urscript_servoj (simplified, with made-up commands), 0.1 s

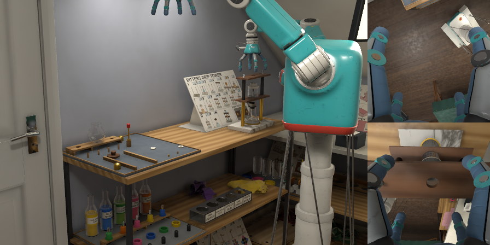R joints 73 102 -73 82 -73 94 -26, 372 -614 1171, -6 2 -100, -92 -40 4, 116, tips 0 -65 123, 64 0 124, 0 64 123, -64 0 123. L joints 138 33 -141 28 -21 115 -79, 503 240 1466, 0 0 -100, 0 -100 0, 126, tips 0 73 123, 73 0 123, 0 -73 123, -73 0 123. Torso joints 560. Base. Camera -60 1853 1493, 30 -92 -24, -95 -31 0
right: servoj([1.2706, 1.7763, -1.2721, 1.4262, -1.2781, 1.6368, -0.4617])
right: rq_move(21)
right: set_thumb([0.000, -0.065, 0.123])
right: set_index([0.064, 0.000, 0.124])
right: set_middle([0.000, 0.064, 0.123])
right: set_ring([-0.064, 0.000, 0.123])
left: servoj([2.4152, 0.5830, -2.4664, 0.4887, -0.3719, 2.0018, -1.3823])
left: rq_move(0)
left: set_thumb([0.000, 0.073, 0.123])
left: set_index([0.073, 0.000, 0.123])
left: set_middle([0.000, -0.073, 0.123])
left: set_ring([-0.073, 0.000, 0.123])
set_torso([0.560])
set_base([0.000, 0.000, 0.0000])

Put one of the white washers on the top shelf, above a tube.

right: servoj([1.3132, 1.7408, -1.2389, 1.4499, -1.2872, 1.6932, -0.3852])
right: rq_move(70)
right: set_thumb([0.000, -0.051, 0.123])
right: set_index([0.053, 0.000, 0.123])
right: set_middle([0.000, 0.051, 0.123])
right: set_ring([-0.051, 0.000, 0.123])
left: servoj([2.4125, 0.5810, -2.4662, 0.4829, -0.3719, 2.0041, -1.3836])
set_base([0.000, 0.000, 0.0003])
